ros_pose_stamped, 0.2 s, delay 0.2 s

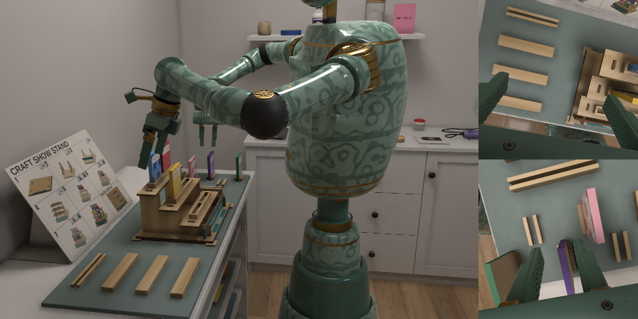R 376 -375 164, 9 29 -95, 96 -28 0, 35. L 531 186 299, 32 -9 -94, -26 -97 0, 108. Base. Camera 418 1273 636, -9 -95 -31, -99 10 -2
right_pose: {position: {x: 0.3764, y: -0.3755, z: 0.1639}, orientation: {x: -0.789, y: -0.595, z: -0.123, w: 0.091}}
right_gripper: {position: 0.0348}
left_pose: {position: {x: 0.5310, y: 0.1855, z: 0.2989}, orientation: {x: 0.977, y: -0.130, z: 0.167, w: 0.023}}
left_gripper: {position: 0.1077}
base: {forward: 0.0000, left: 0.0000, turn_left: 0.000}

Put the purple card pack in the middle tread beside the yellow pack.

right_pose: {position: {x: 0.3700, y: -0.3971, z: 0.1593}, orientation: {x: -0.790, y: -0.595, z: -0.118, w: 0.089}}
left_pose: {position: {x: 0.5313, y: 0.1860, z: 0.2987}, orientation: {x: 0.977, y: -0.130, z: 0.167, w: 0.022}}
